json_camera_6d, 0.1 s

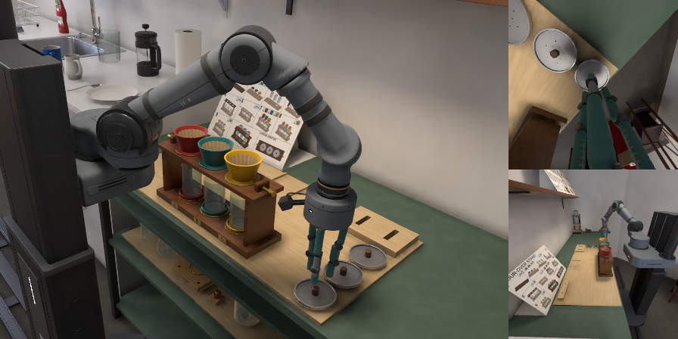R 140 219 980, -7 89 46, 55 41 -72, 35. Base. Camera 1500, 5 -89 -46
{"arm": {"position": [0.140, 0.219, 0.980], "rotation": [0.830, -0.204, 0.519, 0.554, 0.413, -0.723], "gripper": 0.035}, "base": [0.000, 0.000, 0.000]}

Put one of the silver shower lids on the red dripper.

{"arm": {"position": [0.139, 0.228, 0.984], "rotation": [0.830, -0.210, 0.516, 0.554, 0.408, -0.725], "gripper": 0.035}, "base": [0.000, 0.000, 0.000]}
